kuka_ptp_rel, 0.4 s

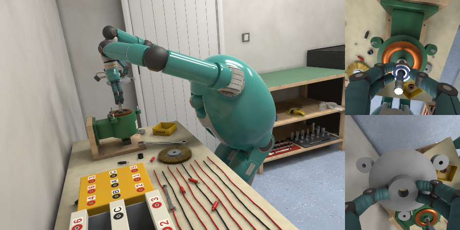R joints 143 73 -85 85 116 -108 -105, 512 -240 1108, 0 -1 -100, -88 48 0, 38, tips 0 -28 130, 12 28 131, -12 27 131. L joints 138 38 -82 68 -67 101 -23, 539 6 1034, -3 3 -100, 9 -100 -3, 23, tips 0 20 145, 12 -19 146, -12 -21 146. Torso joints 376. Base. Camera 577 1176 1282, -23 -93 -29, -96 27 -12

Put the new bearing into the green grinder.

R: PTP_REL {A1 -0.03, A2 -0.05, A3 -0.02, A4 -0.10, A5 -0.03, A6 0.01, A7 -0.07}
R: GRIP(23.6)
L: PTP_REL {A1 -0.37, A2 -0.06, A3 -0.10, A4 0.19, A5 -0.22, A6 -0.38, A7 0.06}
L: GRIP(8.2)
